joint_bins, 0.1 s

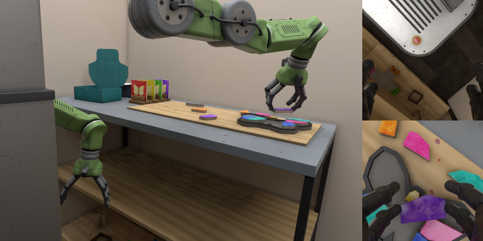R joints 24 12 65 23 57 -107 62, 630 -341 939, 33 28 -90, 63 -78 -1, 60, tips 18 -38 147, 18 38 147, -18 39 147, -18 -39 147. L joints -19 -41 31 69 161 78 131, 175 151 585, -14 0 -99, -70 71 10, 126, tips 18 74 147, 18 -74 147, -18 -74 147, -18 74 147. Torso joints 736. Base. Camera -280 -544 1058, 80 55 -22, 57 -82 5

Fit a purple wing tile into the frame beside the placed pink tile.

129 127 127 129 115 141 146 121 128 128 128 128 128 128 128 128 128 128 128 128 128 128 128 128 128 128 128 255 128 128 128 128 128 128 128 128 128 128 128 128 128 128 128 128
